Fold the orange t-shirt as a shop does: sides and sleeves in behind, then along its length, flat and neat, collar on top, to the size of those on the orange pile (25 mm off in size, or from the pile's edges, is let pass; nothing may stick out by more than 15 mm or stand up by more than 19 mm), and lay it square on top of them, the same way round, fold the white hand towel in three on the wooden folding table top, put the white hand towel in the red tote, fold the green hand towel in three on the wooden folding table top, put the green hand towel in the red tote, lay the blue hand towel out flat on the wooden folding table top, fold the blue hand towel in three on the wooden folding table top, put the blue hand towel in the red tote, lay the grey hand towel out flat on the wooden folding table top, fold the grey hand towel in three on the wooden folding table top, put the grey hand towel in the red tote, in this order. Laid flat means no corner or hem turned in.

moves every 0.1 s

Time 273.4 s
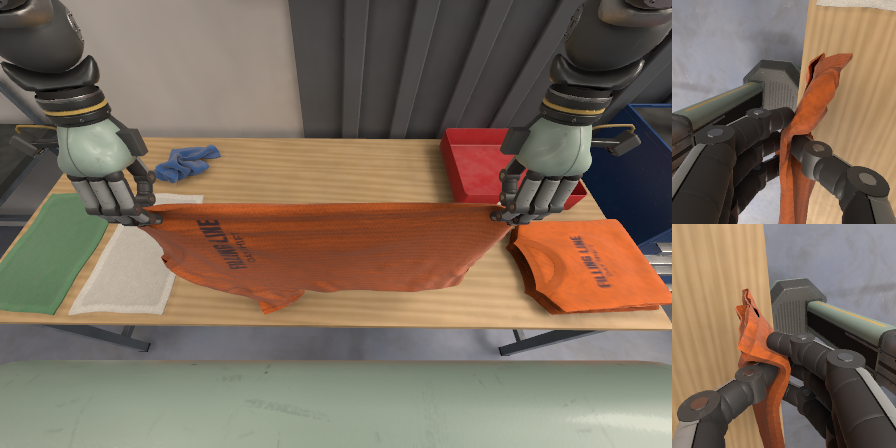C558 R568586308500596473499473404002t500487644i523496644m500506648r477499645e614493272 L425586310499596473501527596002t500513645i523499645m500493648r477497646e384493270 E500557

R500518516503500500500e496507515 L500519516503500500500
R500519516503500500500 L499519516503500500500e500512518
R501519517503500500500e499512517 L499518517503500500500e497516518
R501519517503500500500e501517518 L500519517503500500500
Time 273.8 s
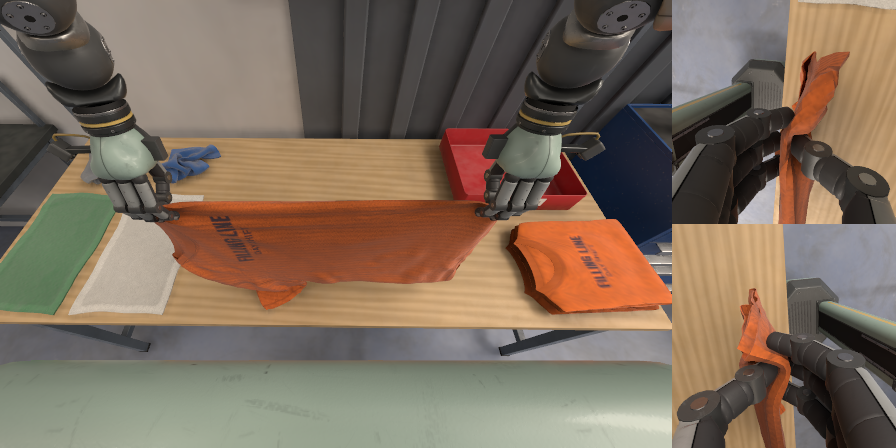C558 R568594316501597477499477403002t500487644i523496644m500506648r477499645e613497279 L425594317499597476501524597002t500513645i523499645m500493648r477497646e383498277 E500557

R501519517503500500500e500515517 L500519516
R501518517503500500500 L500518516503500500500
R501518516 L500518516e501515516
R500519516503500500500e497514515 L500518516503500500500e499519516
